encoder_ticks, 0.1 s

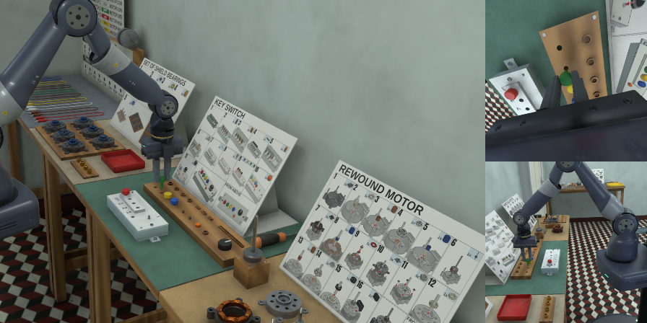R joints 19 46 85 0 49 86, 511 -155 75, 1 0 -100, 96 -26 1, 21. Torso joints 512. Base. Camera -453 -1259 747, 71 59 -38, 66 -75 8
2266,2570,3017,2051,2600,3026,21,512,0,0,2048

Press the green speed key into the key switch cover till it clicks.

2273,2508,3040,2050,2641,3018,0,512,0,0,2048
